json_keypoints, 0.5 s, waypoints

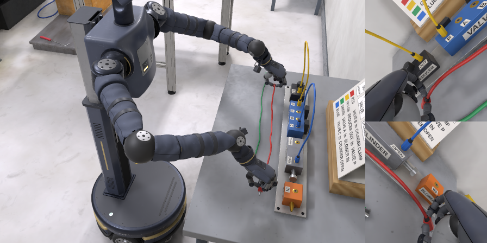R 638 -322 41, 4 -18 -98, 100 3 4, 3, tips 18 34 106, 18 59 108, 6 46 62, -10 44 55, -22 42 51. L 628 276 45, 0 15 -99, -100 -2 0, 4, tips 18 -33 107, 19 -58 108, 7 -45 62, -10 -43 56, -22 -42 51. Base. Camera 596 -1118 1057, -21 71 -68, 96 27 -1
{"right": {"points": [633.1, -299.9, 159.3, 626.3, -322.1, 41.0, 649.4, -321.5, 41.9], "thumb": [17.6, 34.1, 105.5], "index": [18.3, 58.8, 107.6], "middle": [6.5, 45.6, 62.1], "ring": [-10.1, 43.6, 55.5], "little": [-22.2, 42.5, 50.5]}, "left": {"points": [628.3, 257.6, 163.8, 616.2, 275.5, 45.2, 640.0, 276.0, 45.2], "thumb": [17.9, -32.7, 106.9], "index": [19.1, -57.9, 108.5], "middle": [6.6, -45.1, 62.3], "ring": [-10.3, -42.6, 56.0], "little": [-21.9, -41.7, 51.0]}, "base": [0.0, 0.0, 0.000]}

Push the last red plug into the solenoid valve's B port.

{"right": {"points": [625.4, -318.0, 177.8, 628.8, -300.9, 58.7, 648.7, -301.7, 60.8], "thumb": [17.6, 40.1, 103.5], "index": [19.7, 50.8, 103.6], "middle": [6.5, 44.7, 62.9], "ring": [-10.2, 43.7, 55.4], "little": [-21.8, 42.6, 50.4]}, "left": {"points": [610.9, 280.5, 180.5, 620.3, 260.6, 62.1, 639.9, 263.1, 64.9], "thumb": [18.2, -41.5, 101.5], "index": [20.4, -47.8, 102.6], "ring": [-10.6, -42.9, 55.8], "little": [-21.4, -41.3, 51.6]}, "base": [-0.2, 0.0, 0.001]}
